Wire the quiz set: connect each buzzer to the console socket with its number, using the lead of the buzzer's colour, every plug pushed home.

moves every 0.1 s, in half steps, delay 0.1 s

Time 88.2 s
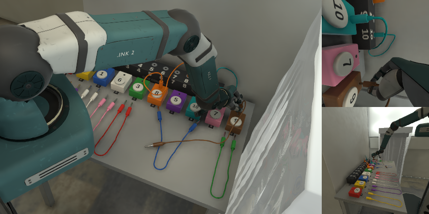C548 R594715444572569493521489597002t515535624i518558625m507545563e518602393

Rt502511497i500490497
R498502500t499500500i500501500
R498494500496498502500t499498500i500502500
R498486500490496502500t500498500i501502500
R500478500486494505500
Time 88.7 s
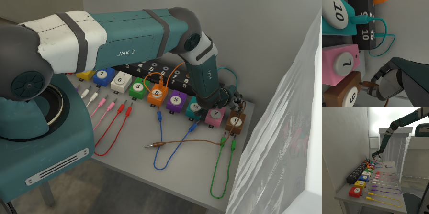C548 R593714444571570492520491598005t514532624i518560625m507545563e518601394

R500476500486494505500
R500482500490496504500
Rt500499500i499500500m500499503
Rt501499500i498501500m500499506
Ri498502500
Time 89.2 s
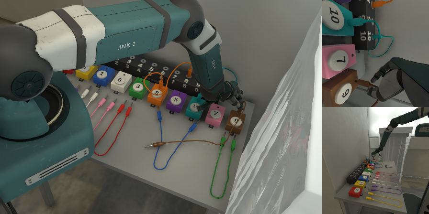C548 R593710444570571488517500599006t514532624i518561625m507544564e519594394

Rt501501500i498501500m499500509
Rt500505500i499496500
Ri499496500
Rt500504500i500496500
Rt500504500i501495500
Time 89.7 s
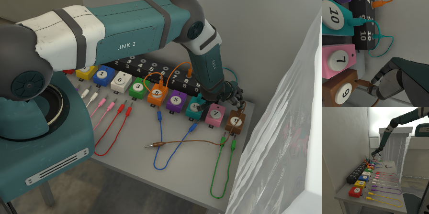C548 R593710444569571488517500599002t515535624i516559625m506544574e519594394

Rt500504500
Rt500504500i501495500
Rt500502499i500497499
Rt501507497i501492497m500500498
R500500500t501514495i502486494m500500497
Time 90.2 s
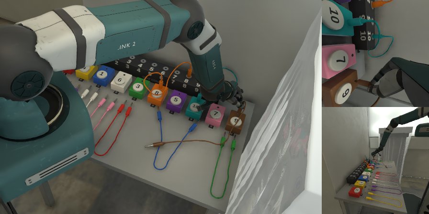C548 R593710444570571488517500599000t515537625i516556626m506544574e519594394

Rt501515495i502486495
Rm500500497
Rm500500497
R500504498m500500497
R500512498m500500497
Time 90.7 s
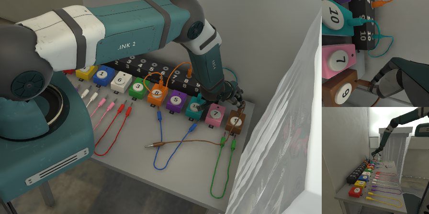C548 R593710444570571488517500599000t515538624i516555626m506544570e519594394

R498520498
R498526496m501500497
R498530496
R496534496m500500497
R496528498
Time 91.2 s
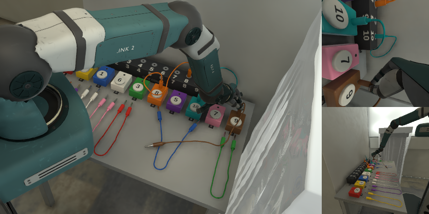C548 R593714444570570489517499599000t513539624i516555626m507544566e519598394

R496520496m500500497
R496520496
hold
hold
hold
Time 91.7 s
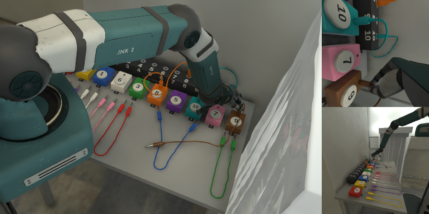C548 R593714444570570489517499599000t512539624i516555626m507544563e518600394

R496510496m500501500
R496502496t504510497i502489496m500500501
R498502498t503501499i501499498m500500504
R494500498t502492500i499508499m500499510
R482488499498498500500t501490501i499510500m500499506
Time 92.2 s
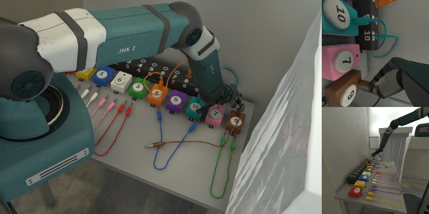C548 R593714444570571489517499599000t514538624i516556625m507544565e519598394

R470470500500496500500t501490500i499510500
R460448494500496500500t500495500i499505500m499500502
R451434480i500501500
R452424460500502502500
R453422440502506504500m500500502
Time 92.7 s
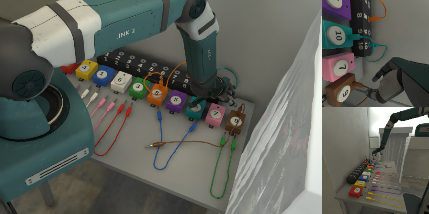C548 R583702441570571490514500599012t515528624i515566625m506544572e518584396

R440436431502506506500m500500502
R422456432502506506500
R405484443502502506500
R396506455502498506500
R390518463502496506500
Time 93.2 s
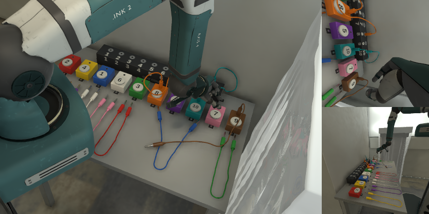C548 R562690426566574490518498598012t515528624i515566625m506543574e516562394

R390520465502496508500
R388522466502494508500
R388522466502494508500
R386522466502492508500
R390526467502490506500
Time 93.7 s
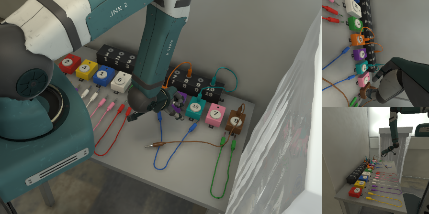C548 R531696416561579495513496599012t515528624i515566625m506543574e511565400

R404544471502490506500
R423566478502492506500
R453578486
R480578495500498502500
R494566500
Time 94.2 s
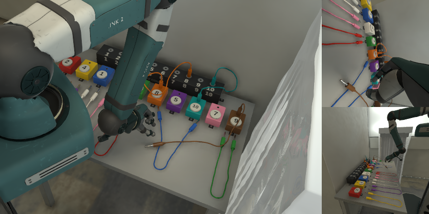C548 R512711410558581501506495600012t515528624i515566625m506543574e506584408

R498548500
R498526500
hold
hold
hold
hold
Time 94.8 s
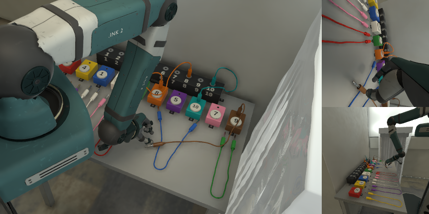C548 R511720410558582501506495600012t515528624i515566625m506543574e505595408

R514512501500504500500
R530526502502508500500
R534536500502508500500
R526542499500506500500
R516538501
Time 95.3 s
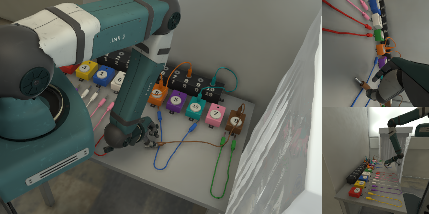C548 R517726410558582499511494599012t515528624i515566625m506543574e507599406

R506530500
R500516500
R500506500500500502500
Rt502498501
hold
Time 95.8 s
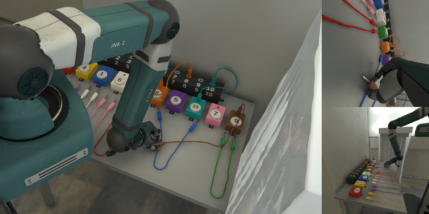C548 R518731410557582497512495599010t513530623i515566625m506543574e508604404

R502504502502502502500t502501501i500497500
R504500504505512514500t502501500i500496499
R506498506505522526500t502500501i500497500
R506500506508528532500t502504499i500495499m500500499
R504500504510532534500t502501501i499500501m500500501
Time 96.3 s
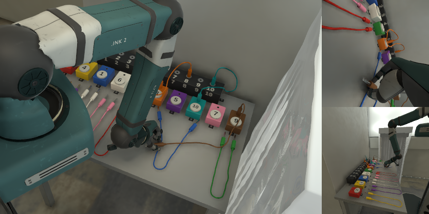C548 R519730410546589494524495597009t513530624i516562625m506543574e509600404

R504498502514536533500t503506499i500496499m500500499
R504498500516538531500t505507499i501495499m500500497
R504500498517540529500t504506499
R506500498519544529500t504503500i500497500m500500497
R504500498521546529500t504502500i500498499m500500497
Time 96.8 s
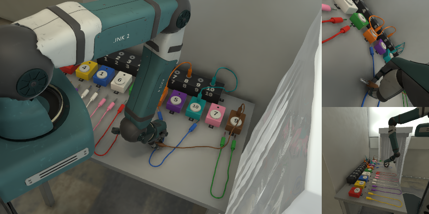C548 R519730410517598496557494582004t512533624i516560625m506544571e512594402

R504502496523546525500
R504502494525544523500i500499500m500500499
R502502494527544521500t502501500m500500501
R502504494529544519500i500499500m500500502
R502504492531542516500
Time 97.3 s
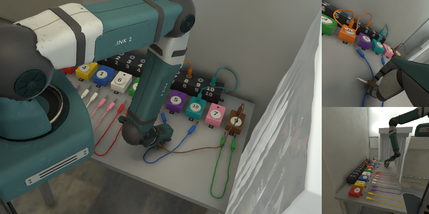C548 R519730410497599516586494551004t514533624i516560625m506544569e515595399

R500504492531540514500m500500502
R499504490533536510500
R499506490532534508500t502500500
R500506492534532506500m500500501
R498506494534528504500t501500500i500499500
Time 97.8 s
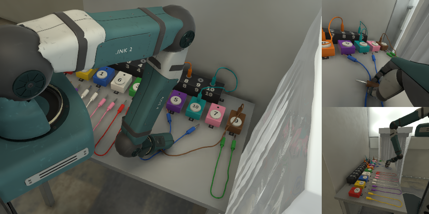C548 R519730410497589546598495517004t514533624i516561625m506544572e516602397

R498506494534524502500m500500501
R500508494534522500500
R500510494532520500500
R500508496520512499500
R502504498508504500500
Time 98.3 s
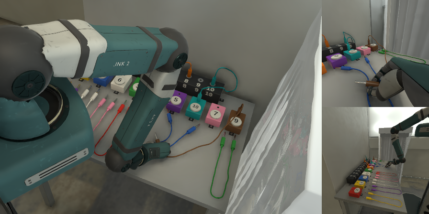C548 R519731409506572569600495496004t516534624i516562626m506543573e514614394

hold
hold
hold
Rt499498501i500499500m500500501
Rt499497501i500501500
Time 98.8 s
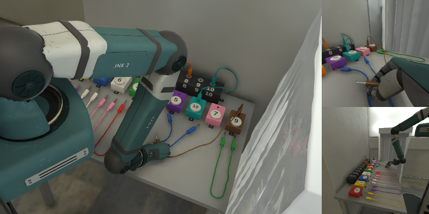C548 R519731409507571570600495495004t517534624i516562626m506543573e513616393

Rt499496501i500502500m500500502
Rt498495501m500500501
hold
Rt497494501i499500499
Rt497493501
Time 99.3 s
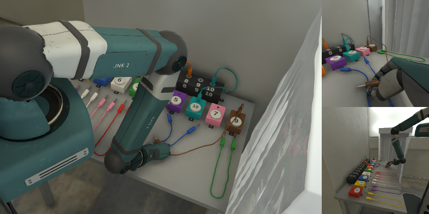C548 R519731409507571570600495495006t517533624i516564626m506543574e513616393

hold
R500504500t496492501
hold
Rt496492501
Rt495491501
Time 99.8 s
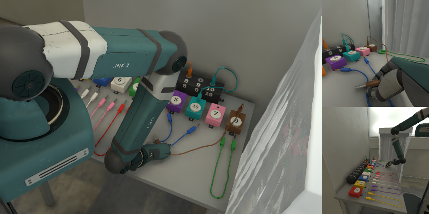C548 R519731409507570571600495495007t517532624i515564625m506543574e513616393

hold
Rt496495501
Rt498502500i501496499m500500499
Rt499507499i501492498m500500497
Rt499507498i502492498
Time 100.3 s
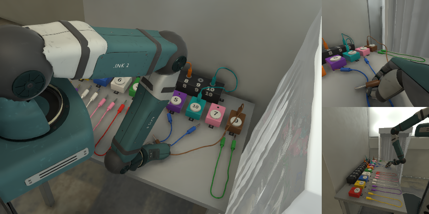C548 R519731409507571571600495495007t517532624i515563625m506544574e513616393

Rt498506499m500500497
Rt498504499i500497499m500500497
Rt498502500i500498500m500500497
Rt497500500i499500500m500500497
Rt498502500i500498500m500500497
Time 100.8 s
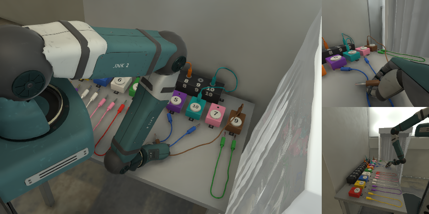C548 R519731409507571570600495495004t518534623i516560624m507544569e513616393

Rt498507498i501493498
Rt499513496i502487496m500500498
Rt499514495i502487495m500501498
Rm500501498
Rt499502500i500498500m500501498
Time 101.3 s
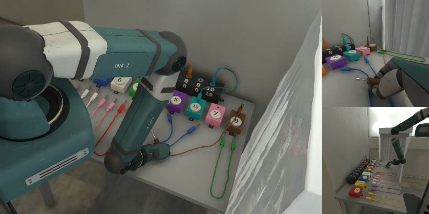C548 R519731409507571570600495495000t517541621i517552622m507544565e513616393

Rt499498501i500502501m500500498
hold
Rt499499500
Ri500499500
hold
